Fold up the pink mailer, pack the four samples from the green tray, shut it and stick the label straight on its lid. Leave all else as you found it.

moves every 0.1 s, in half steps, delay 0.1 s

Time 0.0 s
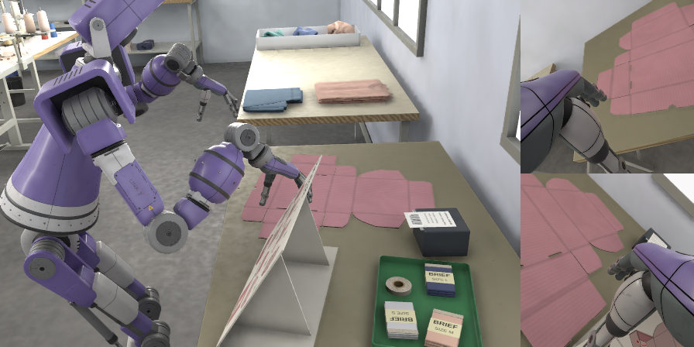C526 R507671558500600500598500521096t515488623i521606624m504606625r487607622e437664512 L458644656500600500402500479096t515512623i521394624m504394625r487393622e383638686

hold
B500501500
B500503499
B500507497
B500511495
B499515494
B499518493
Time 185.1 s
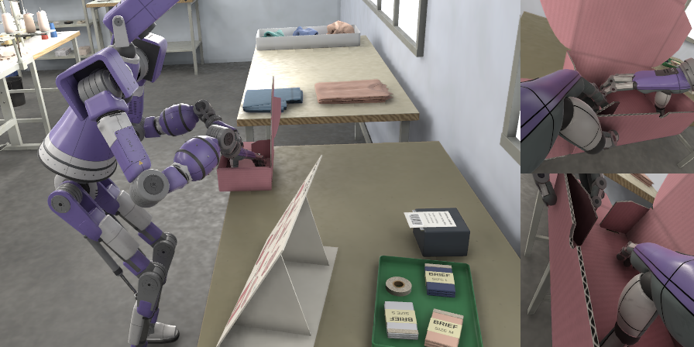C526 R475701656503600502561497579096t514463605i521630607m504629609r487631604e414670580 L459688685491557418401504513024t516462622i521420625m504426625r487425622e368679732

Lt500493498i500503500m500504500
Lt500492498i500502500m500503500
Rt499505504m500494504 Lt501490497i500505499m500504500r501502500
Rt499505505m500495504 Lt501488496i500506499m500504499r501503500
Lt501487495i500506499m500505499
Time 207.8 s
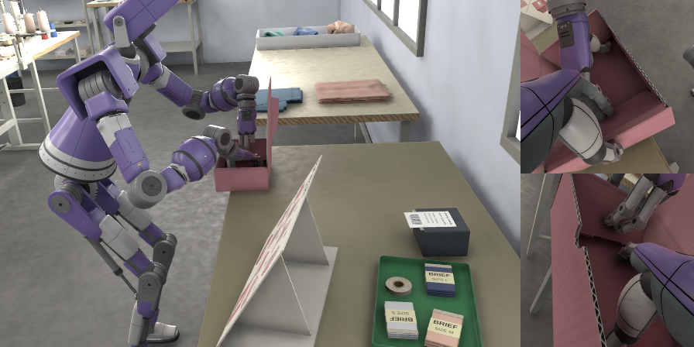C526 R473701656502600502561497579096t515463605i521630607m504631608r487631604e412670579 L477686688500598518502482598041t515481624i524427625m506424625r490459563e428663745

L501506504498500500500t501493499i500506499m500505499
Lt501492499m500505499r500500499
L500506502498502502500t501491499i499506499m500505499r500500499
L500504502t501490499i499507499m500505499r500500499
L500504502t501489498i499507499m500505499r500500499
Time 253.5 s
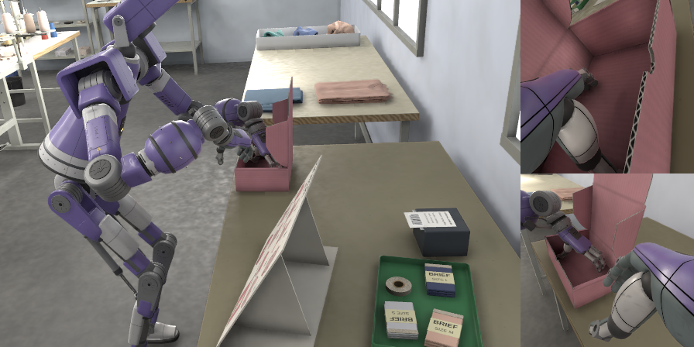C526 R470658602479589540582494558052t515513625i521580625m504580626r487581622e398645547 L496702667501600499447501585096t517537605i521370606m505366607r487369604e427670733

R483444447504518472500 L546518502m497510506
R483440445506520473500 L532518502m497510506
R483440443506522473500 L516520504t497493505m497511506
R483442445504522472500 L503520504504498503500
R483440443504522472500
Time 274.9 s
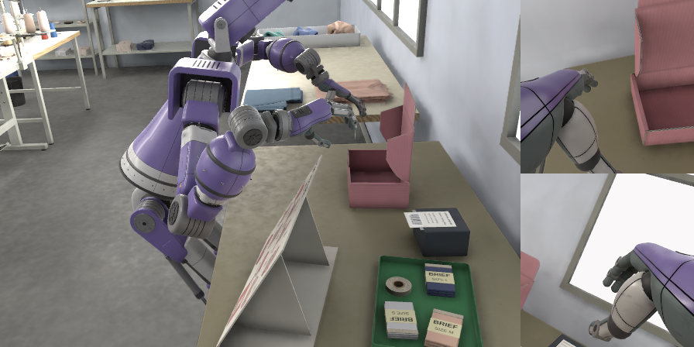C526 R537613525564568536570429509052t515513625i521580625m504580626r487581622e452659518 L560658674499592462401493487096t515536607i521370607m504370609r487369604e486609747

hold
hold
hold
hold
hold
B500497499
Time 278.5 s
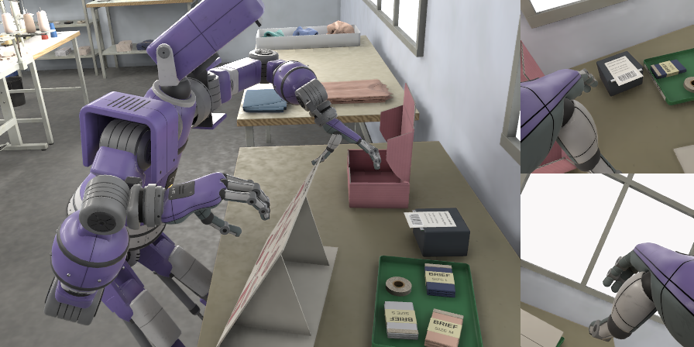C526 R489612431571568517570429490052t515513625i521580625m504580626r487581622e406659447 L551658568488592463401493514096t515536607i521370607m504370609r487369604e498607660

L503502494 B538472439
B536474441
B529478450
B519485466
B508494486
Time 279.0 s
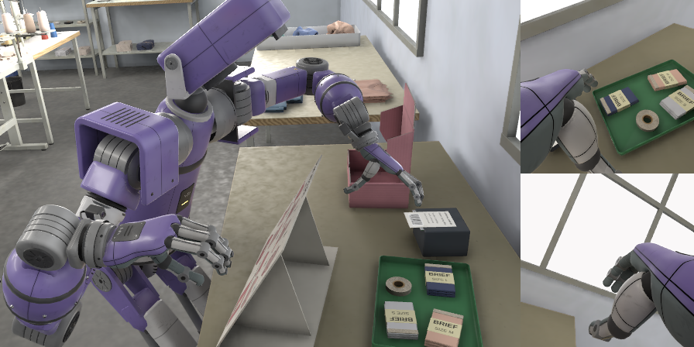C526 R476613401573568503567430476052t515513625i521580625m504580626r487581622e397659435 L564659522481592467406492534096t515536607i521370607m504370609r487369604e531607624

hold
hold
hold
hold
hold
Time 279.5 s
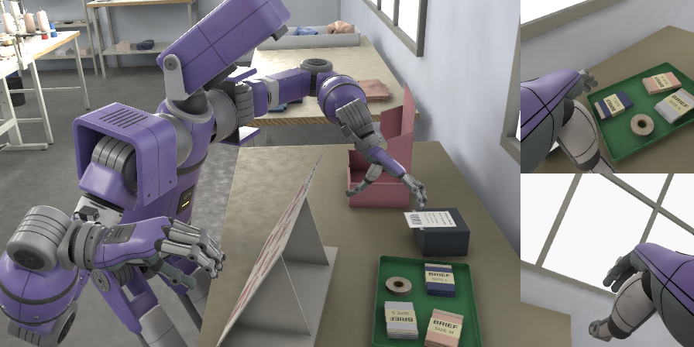C526 R474613400573568502566429475052t515513625i521580625m504580626r487581622e396659434 L564658521481592467407493535096t515536607i521370607m504370609r487369604e534607619

hold
hold
L509504493502500498500t500495505i500507505m500507505r500506505
L518508486504498497500t501489509i500513510m500512509r500511509
L531514476509496495500t501488509i500513510m500513510r500512510
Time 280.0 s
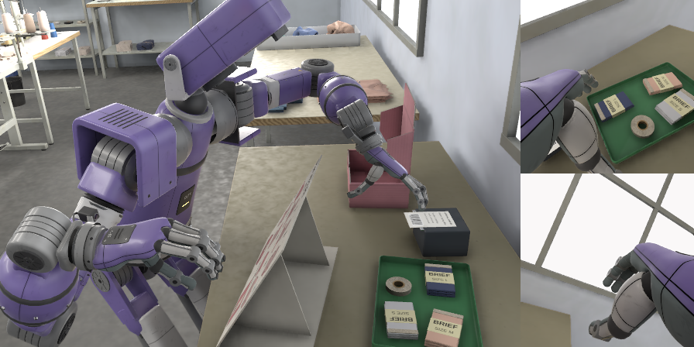C526 R474613400573568502566429475052t515513625i521580625m504580626r487581622e396659434 L566659519481593468406493535096t514534609i521374610m504373611r487372607e535607618

L545520468511496493500t500490507i500512509m500512509r500512509
L556526457515494492500t500494504i500512508m500512508r500512508
L565530454517492490500t500496502i500513507m500512506r500512507
L569532451518492488500t500497502i500515505m500513504r500512504e547506418
L567534451518494488500t500496502i500514502m500512501r500512502e541502417
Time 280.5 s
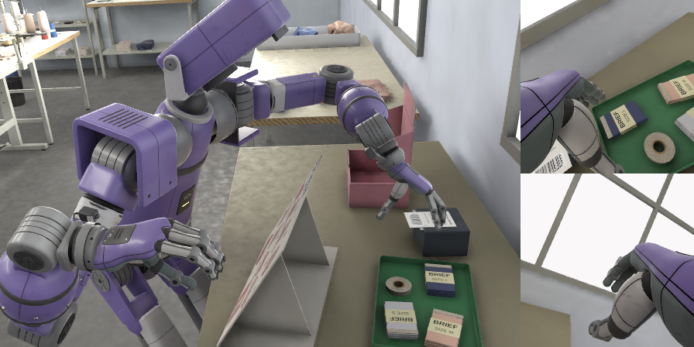C526 R475613400573568502566429475052t515513625i521580625m504580626r487581622e396659434 L580666510489597479404495529096t515521618i521393624m504393624r488391621e546609604

L560538456516494488500t500493504i500507501m500511501r500511500
L551546463513494490500t500492504i500504500m500505500r500505500
L536548475509496493500t500488504i500504500m500505500r500505500
L522548485505498495500t500487503m500504500r500504500
L511542493502498498500t500490501r500504500
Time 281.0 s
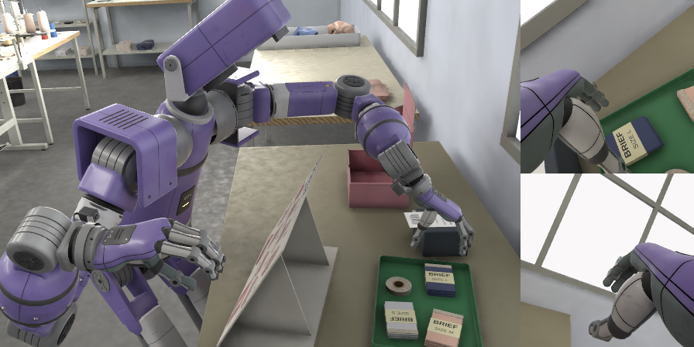C526 R475613400573568502566429475052t515513625i521580625m504580626r487581622e396659433 L593677501497600491403499524088t515509624i521407626m504405625r488404621e554612584

L502528498t500495500
L500514500t500497500
Lt500499500i500501500
Lt500494501i500503501m500502500
Lt500501500i501500500m499500500
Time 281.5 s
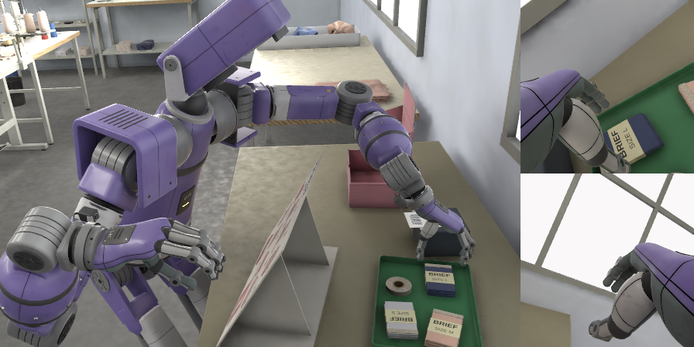C526 R474613400573568502566429475052t515513625i521580625m504580626r487581622e396659434 L594682500498600492403500524077t515501625i520409625m504408626r488407621e554615582

Lt500496500i500502500m500501500e500492500
Lt500493500i500504500m500502500e503476494
Lt500489500i500505500e506462489
Lt500502500i500498500m500499500e506458483
Li500495500e504456484
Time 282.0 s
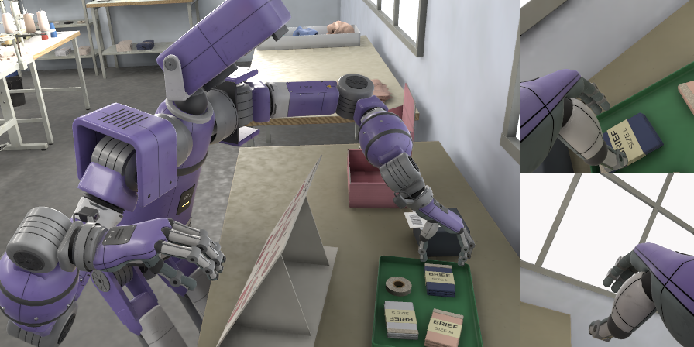C526 R475613400573568502566429475052t515513625i521580625m504580626r487581622e396659434 L594682500498600491403500524064t515491625i521414626m504410626r488407621e555611580

Le502452482
Lm500499500e501454480
Le500462482
hold
hold
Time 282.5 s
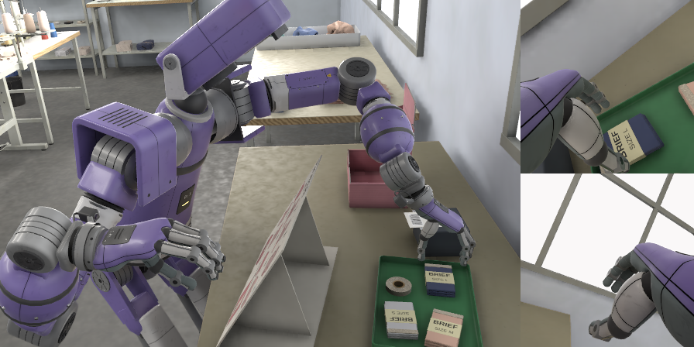C526 R475613400573568502566429475052t515513625i521580625m504580626r487581622e396659434 L594682500498600491403500524075t515498625i521408626m504408626r488407621e556599576

hold
hold
L500514498500498500500
L500528500500496498500e502530498
L502542500500494498500e503540496
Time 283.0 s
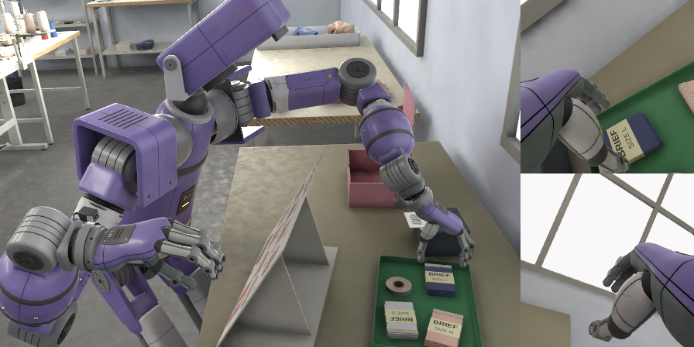C526 R474613400573568502566429475052t515513625i521580625m504580626r487581622e396659434 L594684500498600491403500523075t515498625i521408626m504408626r488407621e556599575

L502546502500492500500
L500542500
L500532500
L500526500
L500518500
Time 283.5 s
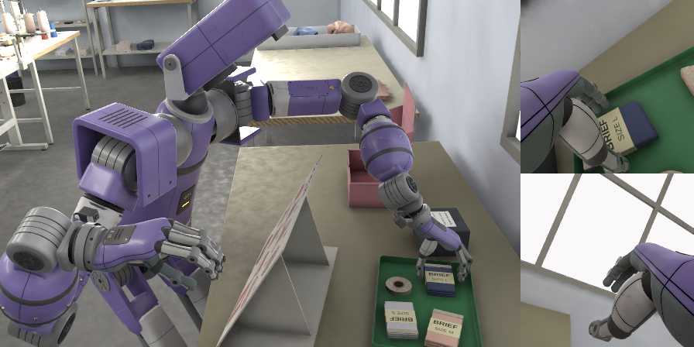C526 R474613400573568502566429475052t515513625i521580625m504580626r487581622e396659434 L594694500498600491402500519075t515498625i521408626m504408626r488407621e556608573

L500510500
hold
Lm500499500
hold
Li500501500m500503500r500503500
Lt500495499i500506499m500508500r500509500
L500500500t500491499i500510499m500512500r500512500
Lt500491500i500511500m500512500r500512500
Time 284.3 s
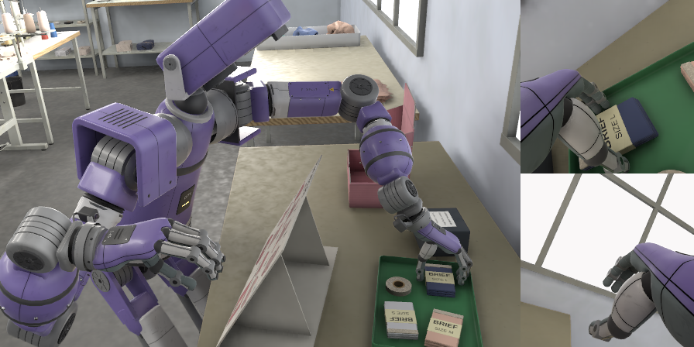C526 R474613400573568502566429475052t515513625i521580625m504580626r487581622e396659434 L595696500499600491402500519072t515497625i521410626m504410625r488410621e556609572

Lt500489500i500512500m500512500r500512500
Lt500489500i500512500m500512500r500512500
Lt500490500i500512500m500512500r500512500
Lt500490500i500512500m500512500r500512500
Lt500490500i500512500m500512500r500512500
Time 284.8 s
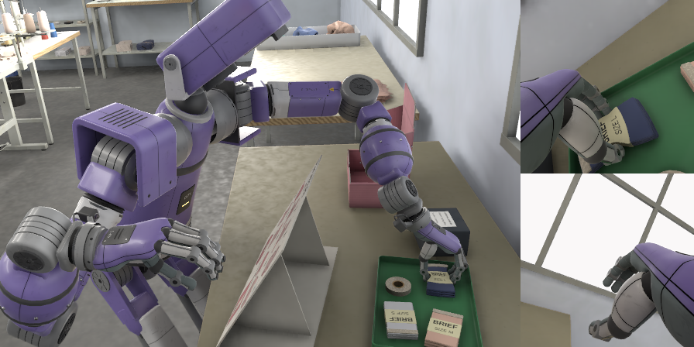C526 R474613400573568502566429475052t515513625i521580625m504580626r487581622e396659434 L595696500499600491402500519038t515482625i521428625m504429625r488429622e556609573

Lt500489500i500512500m500511500r500510500
Lt500487500i500506500m500506500r500505500
Li500504499r500504500
Lt500489497i500507498m500505498r500507500
Lt501483495i500513497m500508498r500509500
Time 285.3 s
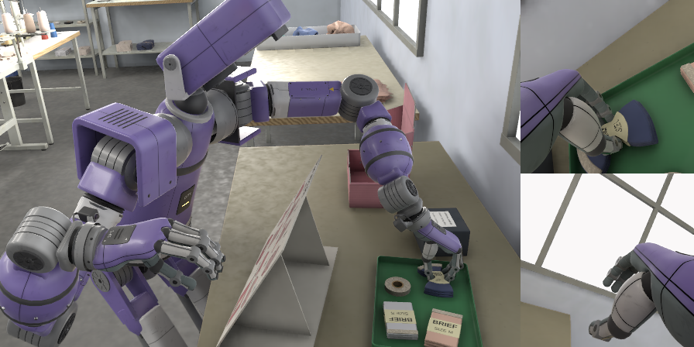C526 R474613400573568502566429475052t515513625i521580625m504580626r487581622e396659434 L595696500499600491402500519019t516473626i521439626m504440626r488442622e556609573

Lt501478493i499515496m500510497
L500500500
hold
Li500512496m501507497r500502499
hold
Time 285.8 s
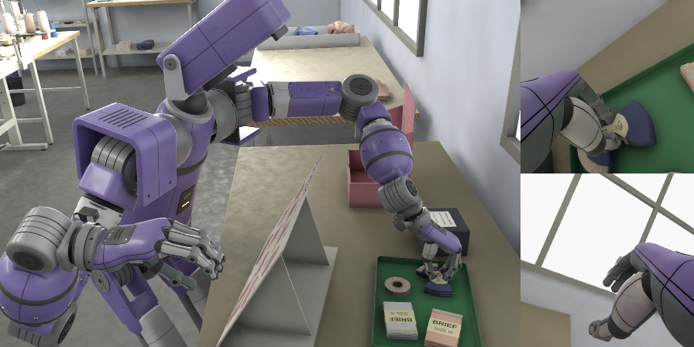C526 R474613400573568502566429475052t515513625i521580625m504580626r487581622e396659434 L595696500498600491402500519011t516470625i521444626m503444626r487449622e556609573

Lm501508497r500503499
Lt501480493i499513495
L500498500t501479493
L500494500
L500486498
L498480502
L498468502e499474508
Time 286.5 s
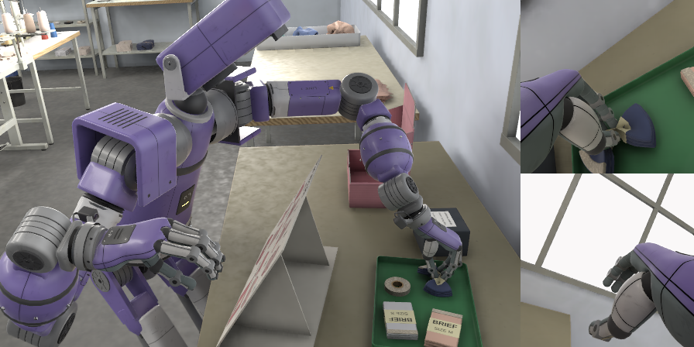C526 R474613400573568502566429475052t515513625i521580625m504580626r487581622e396659434 L595693500499600491402500519003t517465624i522447625m504446625r487451622e556608573

L500452500t500485495
L500444498r500501500
L500448500m501506498
L500460500
L500474500i498510496m500507497
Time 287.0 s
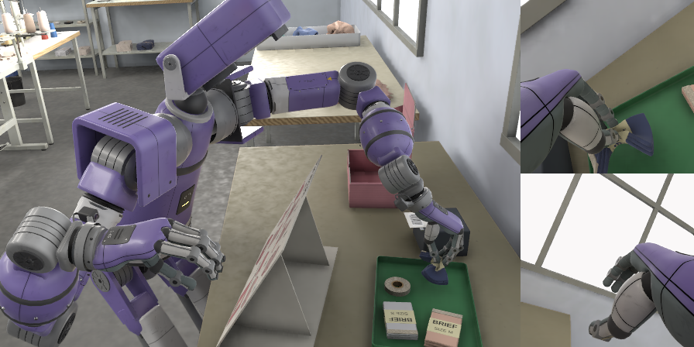C526 R474613400573568502566429475052t515513625i521580625m504580626r487581622e396659434 L594682500499600491402500519002t516464624i522447625m504446626r487453622e556601576

L500488500t501485495
hold
hold
Lt501484494i499511496m501506497
hold
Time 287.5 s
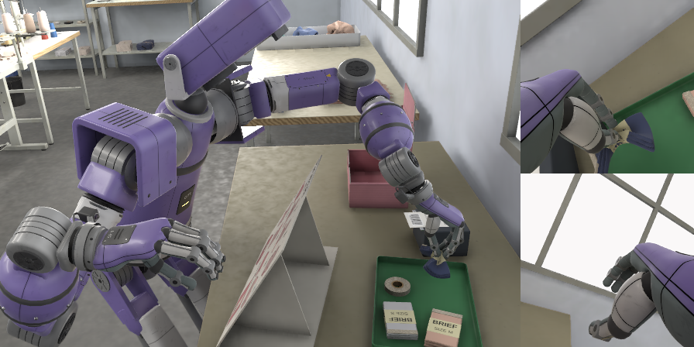C526 R475613400573568502566429475052t515513625i521580625m504580626r487581622e396659434 L594679500499600491402500519001t516464624i521448625m503447626r487453622e556600577

hold
hold
hold
hold
hold
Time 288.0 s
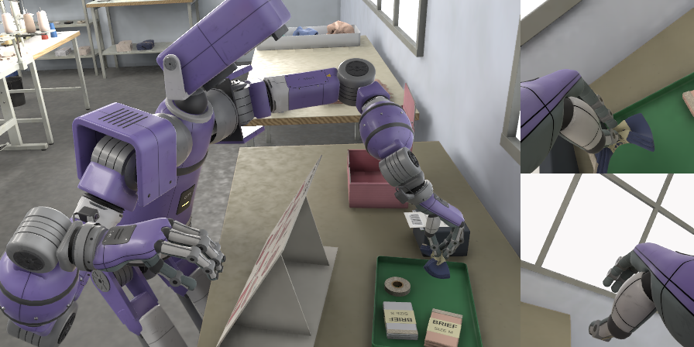C526 R475613400573568502566429475052t515513625i521580625m504580626r487581622e396659434 L594679500499600491402500519001t516464624i520448625m504447626r487453622e556600577

L500498500
L496492503
L491482509496502501500
L477472521491502505500
L461464535487504508500e483484566
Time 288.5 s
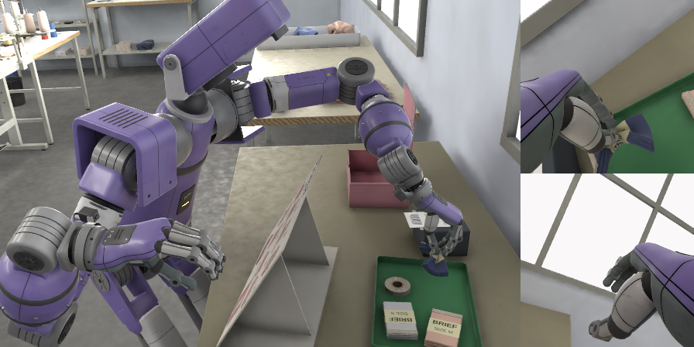C526 R475613400573568502566429475052t515513625i521580625m504580626r487581622e396659434 L593677501498600490402500519001t516464624i520448625m504447626r487453622e555599579

L445460549481506509500e470486591
L433458562478508511500
L432460570476508513500
L435472576478508513500
L447478582485504510500
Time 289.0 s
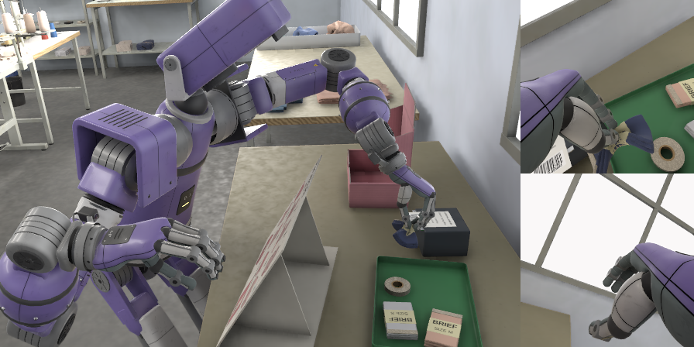C526 R474613400573568502566429475052t515513625i521580625m504580626r487581622e396659434 L579667514489596474403495525001t516464624i520448625m504447626r487453622e545598604

L456486589489500507500
L465494596493498505500
L472498601
L474502603500496502500
L476502606500494502500e379552556
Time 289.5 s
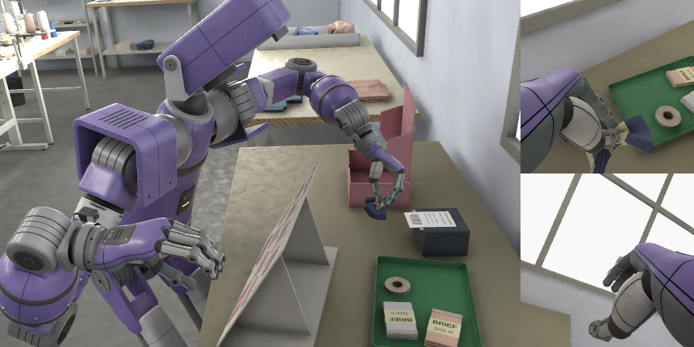C526 R474613400573568502566429475052t515513625i521580625m504580626r487581622e396659434 L567663538484592465404493526001t516464624i520448625m504447626r487453622e521610630

L476502604500494502500e379550542
L476502606498496502500e381540528
L475504608500496502500e386528519
L478502606500494502500e398522508
L482502605e413518500
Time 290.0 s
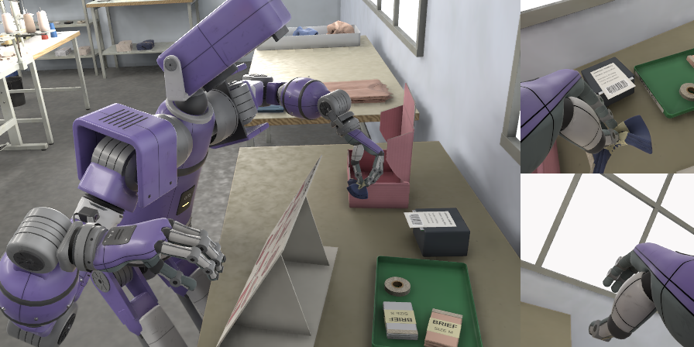C526 R475613400573568502566429475052t515513625i521580625m504580626r487581622e396659434 L561663566485591463403492522001t516464624i520448625m504447626r487453622e489621640

L488504603502496500500e428508498
L500504603506494499500e448506497
L510504602508494499500e472504496
L521504600508496497500e488500498
L527506602510496497500e500498500
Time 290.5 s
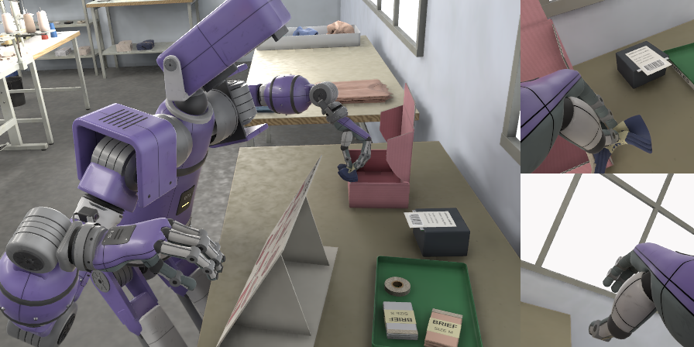C526 R474613400573568502566429475052t515513625i521580625m504580626r487581622e396659434 L559664593487592464402492516001t516464624i520448625m504447626r487453622e471624640

L529508603512496498500e508500501
L529506597513496496500e512498502
L534510591513494496500e520496503
L540516580515494496500e532498502
L546532561519498496500
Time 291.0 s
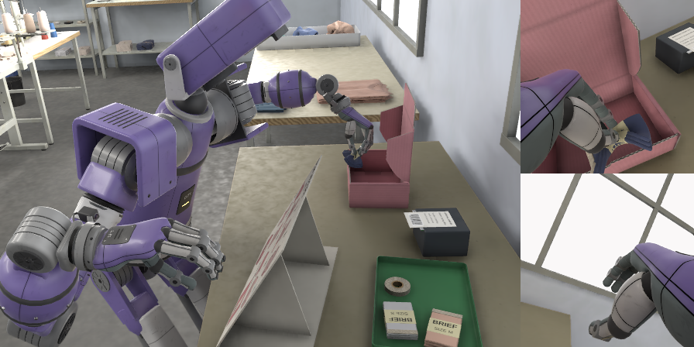C526 R474613400573568502566429475052t515513625i521580625m504580626r487581622e396659434 L567666620491596473401494512001t516464624i520448625m504447626r487453622e474624640

L551546541521500497500
L547564523523500497500
L541574512525500495500
L527576508523500497500e529500498
L515568506519500496500e521506497
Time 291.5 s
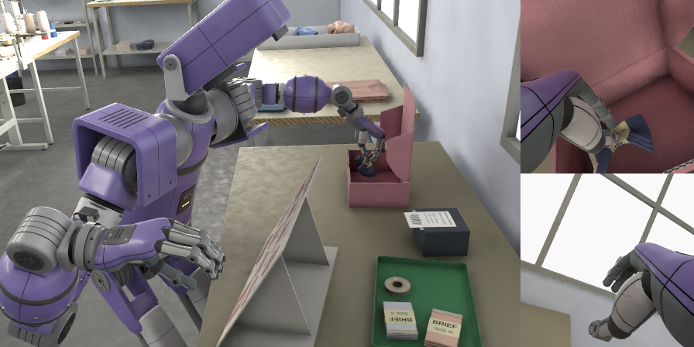C526 R475613400573568502566429475052t515513625i521580625m504580626r487581622e396659434 L579680631494599491401495510001t516464624i520448625m504447626r487453622e485622641

L508552503512500498500e512504498
L504536503506500499500e510506497
L500522500
L500512498
hold
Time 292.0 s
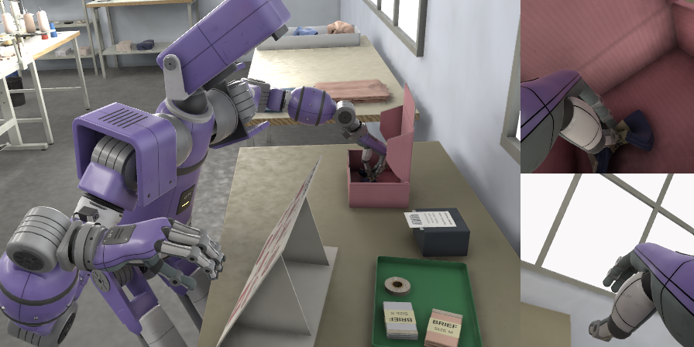C526 R475613400573568502566429475052t515513625i521580625m504580626r487581622e396659434 L581693633495600500401495510001t516464624i520448625m504447626r487453622e488624640

hold
hold
Lt501488496i500507497m501503498r500496501
Lt499505500i501489501m500487501r499485503
Lt499525501i501471501m500472501r498464502
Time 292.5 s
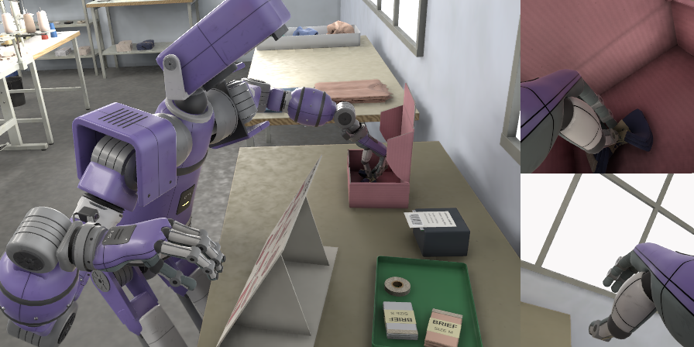C526 R474613400573568502566429475052t515513625i521580625m504580626r487581622e396659434 L581693633495600500401495510001t516464624i520448625m504447626r487452622e488624640

Lt499532501i500468501m500470500r499466500
Lt500531499i499473498m500477498r501477498
Lt500515499i500485498m500486498r502490498
Lt500504499i500494499r502493498
Lt500498500m500497500r501495499
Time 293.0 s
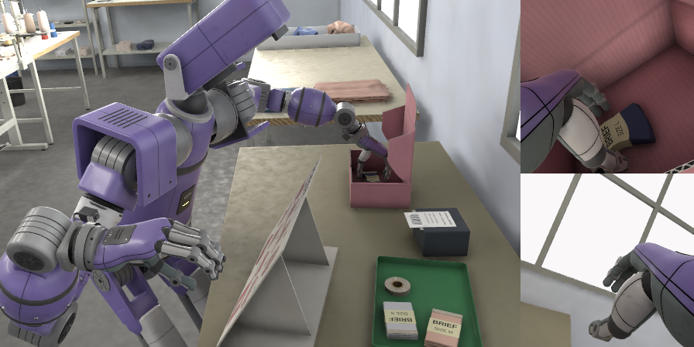C526 R475613400573568502566429475052t515513625i521580625m504580626r487581622e396659434 L581693633495600500401495510071t515498624i521411625m504413625r487415623e488624640

Li500501500
hold
L500498502
L501494504
L503484506500502500500
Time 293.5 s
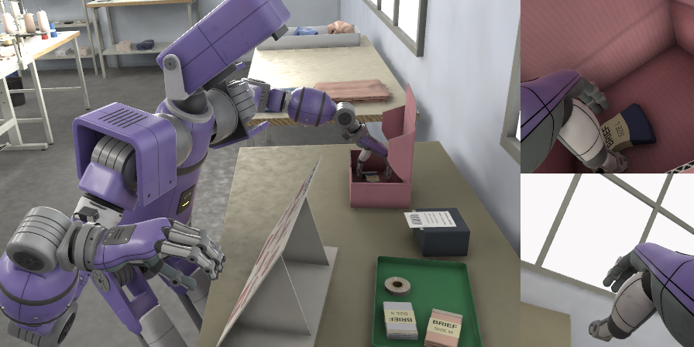C526 R475613400573568502566429475052t515513625i521580625m504580626r487581622e396659434 L581693633495600500401495510071t515496624i521411625m504410625r488410622e488624640

L503472506498504500500
L497458504494502501500
L492442503488502502500
L478432497481502504500e473500502
L463432493477500503500e464510501
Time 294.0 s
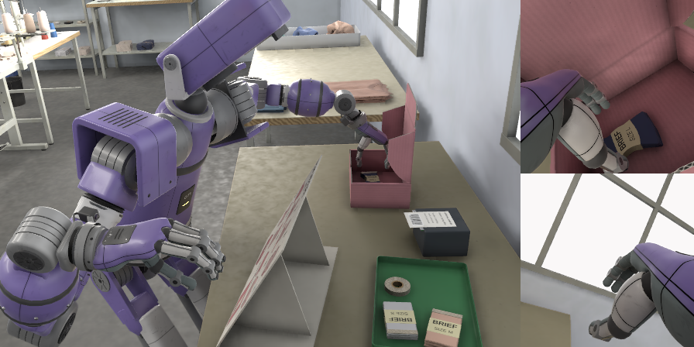C526 R475613400573568502566429475052t515513625i521580625m504580626r487581622e396659434 L581682634494600494401495512071t515496624i521411625m504410625r488410622e487622640

L452436479475500503500
L449448463477502505500
L451464443479502505500
L460478424483502506500
L464484408485504504500e476506497
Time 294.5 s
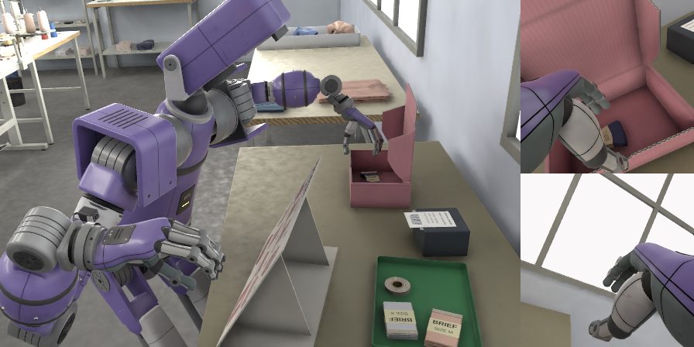C526 R474613400573568502566429475052t515513625i521580625m504580626r487581622e396659434 L568668623491596474401495514071t515496624i521411625m504410625r488410622e476623641

L467488403487506504500e480506497
L469488399489506505500e490502499
L469490397489506507500e494498501
L477490400489504505500e508498501
L488492397492504503500e522496503
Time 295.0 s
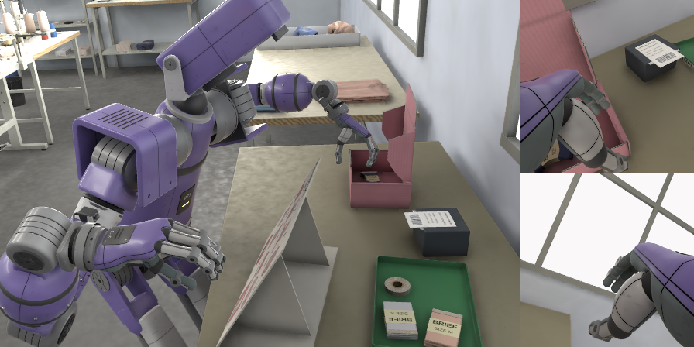C526 R474613400573568502566429475052t515513625i521580625m504580626r487581622e396659434 L559665597486593466402492519071t515496624i521411625m504410625r488410622e471624640

L500494397494504501500e542494504
L510496396496504499500e562490502
L516498393498504500500e581484501
L520498396500504498500e594480494
L522498396500504498500e601480487
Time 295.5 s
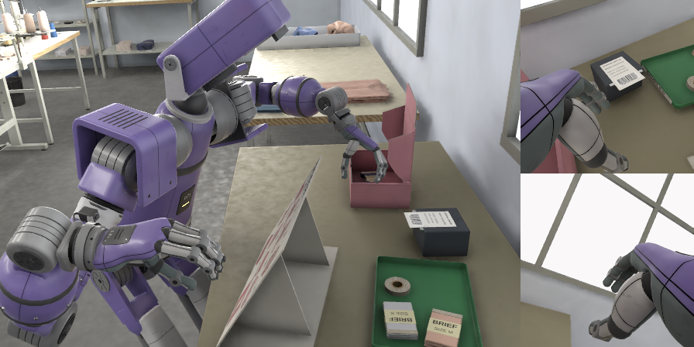C526 R475613400573568502566429475052t515513625i521580625m504580626r487581622e396659434 L560664569484592463403492523071t515496624i521411625m504410625r488410622e485621641

L525498392500504498500e612470479
L524498394500504500500e615460469
L522498396500504500500e615458455
L522498396500504498500
L522498396502504498500
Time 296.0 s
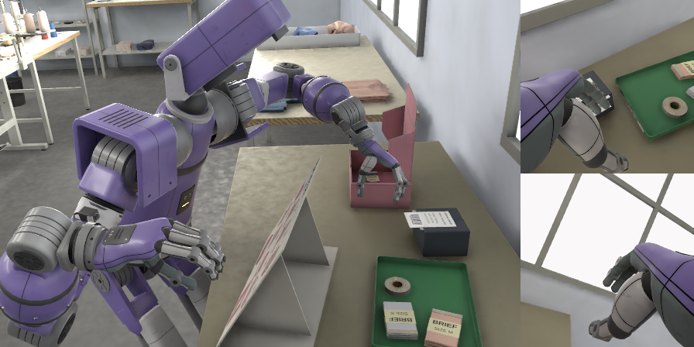C526 R475613400573568502566429475052t515513625i521580625m504580626r487581622e396659434 L567663540483592465404492527071t515496624i521410625m504410625r488410622e515612633

L524500396502504498500
L522502396503504496500
L522506394505504495500e589460397
L520510394509506493500e578462387
L520512394511508491500e566472382
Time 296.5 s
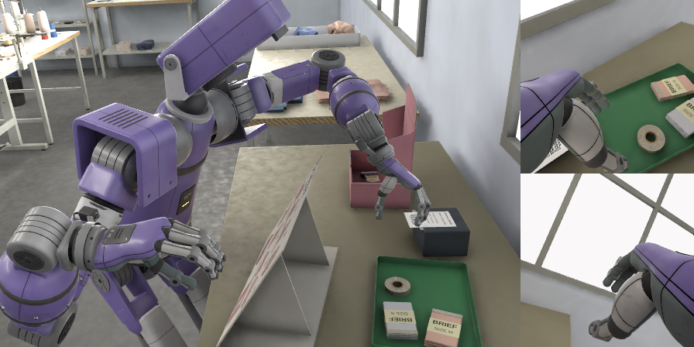C526 R475613400573568501566429475052t515513625i521580625m504580626r487581622e396659434 L573664513484594469405494531071t515496624i521410625m504410625r488410622e541600610

L520514394512508489500e557482378
L522514394512508489500e543486377
L522514394511508491500
L520516394511508491500
L520514394512508489500
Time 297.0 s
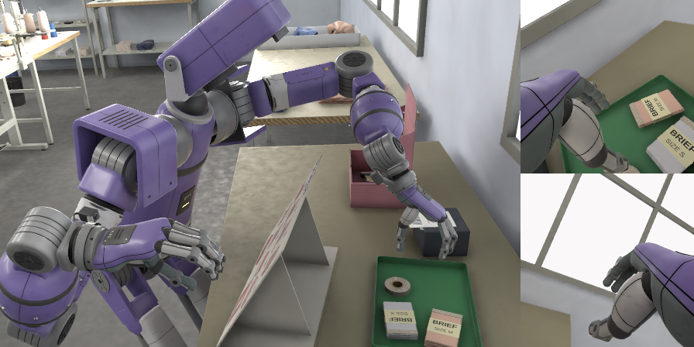C526 R475613400573568502566429475052t515513625i521580625m504580626r487581622e396659433 L579668485489598481407497537071t515496624i521410625m504410625r488410622e555595578

L520520400512508489500e500506379
L518528408511508491500
L516536425509506493500
L511546449505504495500
L508542469503502496500
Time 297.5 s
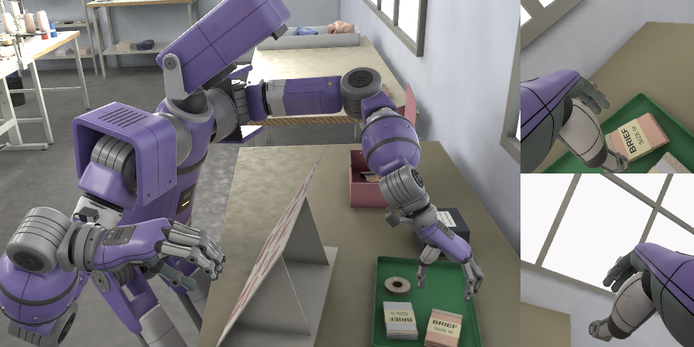C526 R475613400573568502566429475052t515513625i521580625m504580626r487581622e396659434 L583676461495600492410499543071t515496624i521410625m504410625r488410622e555598548

L506534489
L502524498
hold
hold
L500500500
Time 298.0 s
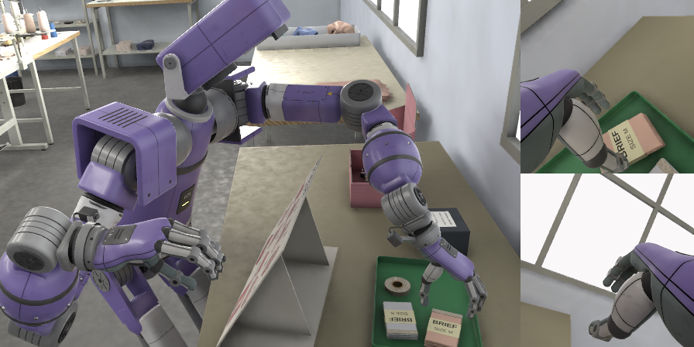C526 R475613400573568502566429475052t515513625i521580625m504580626r487581622e396659434 L584682459496600492410500544071t515496624i521410625m504410625r488410622e554604542

hold
L500508500
L500520500500496500500
L500534502500494500500
L500542502500492500500e496520485
L500544500
